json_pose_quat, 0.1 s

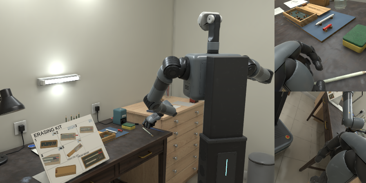R 526 -364 232, 1 1 -100, -32 95 1, 16, tips 17 23 124, 26 69 125, 6 44 75, -13 40 67. L 592 226 42, 41 8 -91, 31 -95 6, 9, tips 17 -29 108, 26 -64 109, 6 -44 75, -13 -40 67. Base. Camera -1341 694 696, 96 -19 -19, -19 -98 0
{"right": {"position": [0.526, -0.364, 0.232], "rotation": [0.004, -0.162, 0.987, 0.005], "gripper": 0.016, "thumb": [0.017, 0.023, 0.124], "index": [0.026, 0.069, 0.125], "middle": [0.006, 0.044, 0.075], "ring": [-0.013, 0.040, 0.067]}, "left": {"position": [0.592, 0.226, 0.042], "rotation": [0.004, -0.963, -0.161, -0.215], "gripper": 0.009, "thumb": [0.017, -0.029, 0.108], "index": [0.026, -0.064, 0.109], "middle": [0.006, -0.044, 0.075], "ring": [-0.013, -0.040, 0.067]}, "base": [0.000, 0.000, 0.000]}

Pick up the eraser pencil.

{"right": {"gripper": 0.017, "index": [0.025, 0.070, 0.125]}, "left": {"position": [0.594, 0.228, 0.039], "thumb": [0.017, -0.029, 0.107], "index": [0.025, -0.064, 0.109], "ring": [-0.013, -0.041, 0.067]}}
